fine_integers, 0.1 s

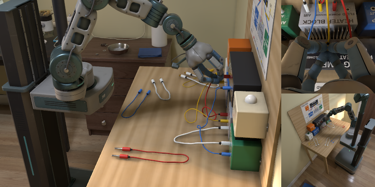R 630 -7 983, 65 2 -76, 51 73 46, 5, tips 0 -15 154, 12 0 154, 0 9 152, -9 0 151. Base. Camera 676 -1212 1551, -24 85 -47, 97 25 -5
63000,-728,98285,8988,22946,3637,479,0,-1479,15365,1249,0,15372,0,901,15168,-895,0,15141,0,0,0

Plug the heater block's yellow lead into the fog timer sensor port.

63036,-690,98213,8932,22969,3654,0,0,-772,15013,-164,0,14568,0,-48,14633,51,0,14612,5,0,1
